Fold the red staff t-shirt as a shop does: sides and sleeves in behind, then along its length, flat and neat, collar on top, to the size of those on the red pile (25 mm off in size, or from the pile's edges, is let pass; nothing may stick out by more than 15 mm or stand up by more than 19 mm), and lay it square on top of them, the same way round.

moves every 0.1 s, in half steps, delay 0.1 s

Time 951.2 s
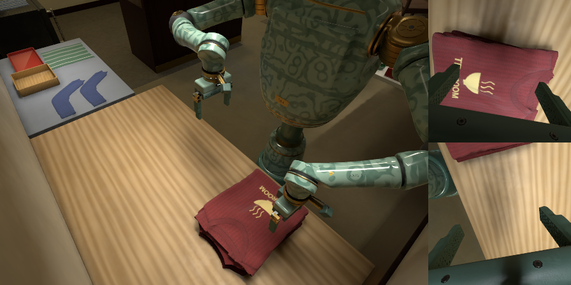C547 R503640417500600500422500438110e474594482 L556681338500600500422500437110e625601334

hold
hold
L491502502498500501460
L477506501497500503460
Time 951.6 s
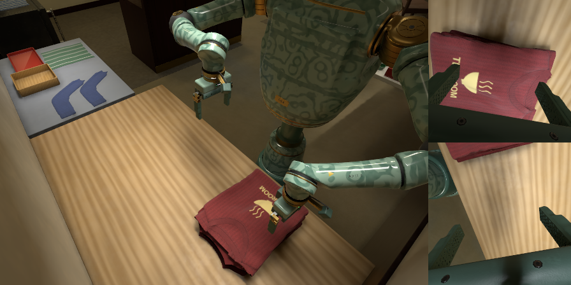C547 R503640417500600500422500438110e474594482 L556681337500600500422500437107e624601334

L456514502494500505460
L439522501493500508460
L429528502491500510460
L427534499490500512463
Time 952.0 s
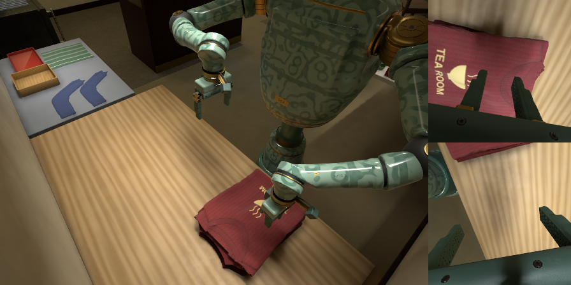C547 R503640417500600500422500438110e474594482 L546685337496600496422494437028e617604335

L431538500490500512500
L437542500490500512500
L444544498490500514500
L452548498490500514500
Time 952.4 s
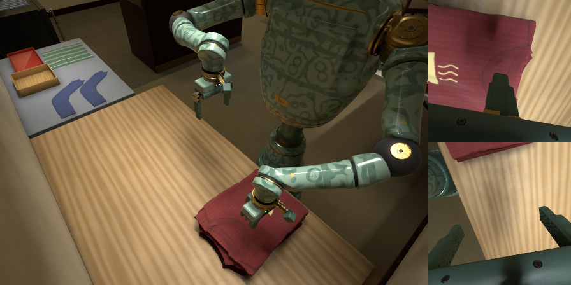C547 R503640417500600500422500438110e474594482 L531693337488599489423484438000e606610341

L461550499490500512500
L467554499490500512500e470526531
L473558498
L480562498496500505500
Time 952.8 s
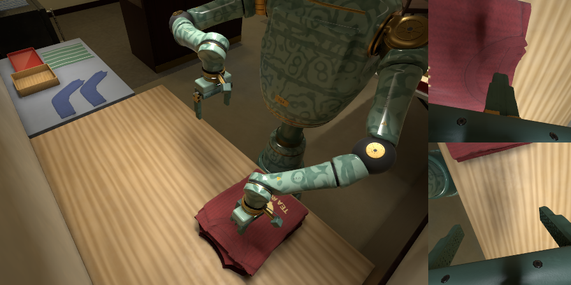C547 R503640417500600500422500438110e474594482 L523704336481597483425474439000e599617347

L485564500496500505500
L490560499
L494546498497500503500
L498528499
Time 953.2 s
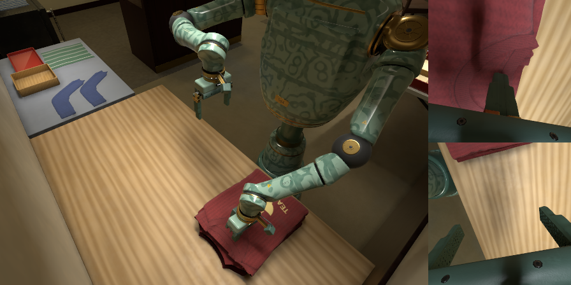C547 R503640417500600500422500438110e474594482 L520717336479596482425472440000e592623356

L500514500
hold
hold
hold
L502502501
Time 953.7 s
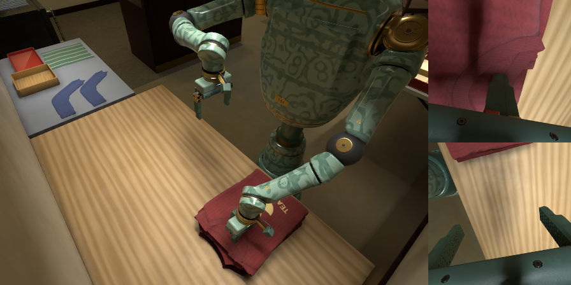C547 R503640417500600500422500438110e474594482 L520720336478596481426471440000e589625360

L502506501
L500508500
hold
L502506501
